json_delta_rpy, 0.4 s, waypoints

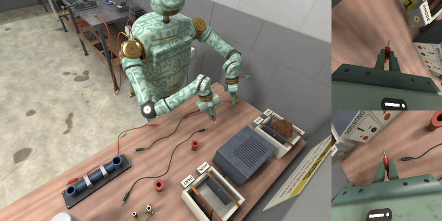R 500 -37 119, 45 13 -89, -29 -91 -28, 13. L 496 154 113, 41 -1 -91, 57 -78 27, 13. Base. Camera 798 -599 842, -51 41 -76, 62 78 0

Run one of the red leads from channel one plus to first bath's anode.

{"right": {"position": {"x": 63.1, "y": 51.3, "z": -55.5}, "rotation": {"roll": 4.7, "pitch": -3.7, "yaw": 14.3}, "grip": 0.00}, "left": {"position": {"x": 61.4, "y": 5.8, "z": -17.7}, "rotation": {"roll": -2.6, "pitch": -6.4, "yaw": -27.5}, "grip": 0.00}}
